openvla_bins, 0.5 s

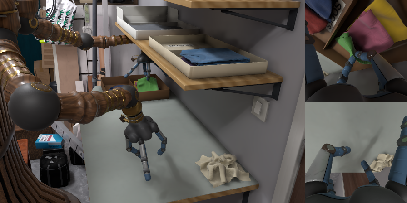R -9 211 1157, 29 81 51, 96 -23 -17, 54, tips 0 -37 179, 146 0 158, 0 37 179, -146 0 158. L -35 -162 1979, 8 99 5, -28 -3 96, 0, tips 0 9 178, 153 0 151, 0 -10 177, -139 0 161. Camera 1552, 3 -91 -41

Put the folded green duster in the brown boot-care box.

128 128 128 128 128 128 70 128 128 128 128 128 128 128 128 128 128 128 128 125 134 140 144 128 134 1 128 128 128 128 128 128 128 128 128 128 128 128
